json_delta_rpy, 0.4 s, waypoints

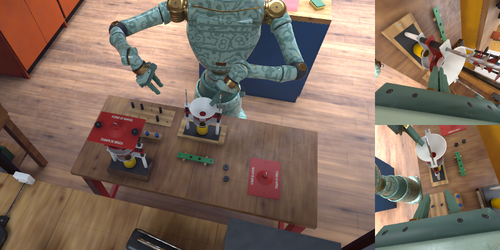R 479 -289 301, 8 53 -85, 99 -15 0, 36. L 479 -33 209, 41 -55 -72, 43 -58 69, 1. Base. Camera 1405 -39 1365, -56 -8 -82, -9 100 -3

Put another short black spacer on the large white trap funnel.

{"right": {"position": {"x": 0.3, "y": -0.7, "z": -0.9}, "rotation": {"roll": 0.0, "pitch": 0.0, "yaw": 0.3}}, "left": {"position": {"x": -0.5, "y": 0.5, "z": -0.9}, "rotation": {"roll": -0.2, "pitch": 0.5, "yaw": 0.0}, "grip": 0.22}}
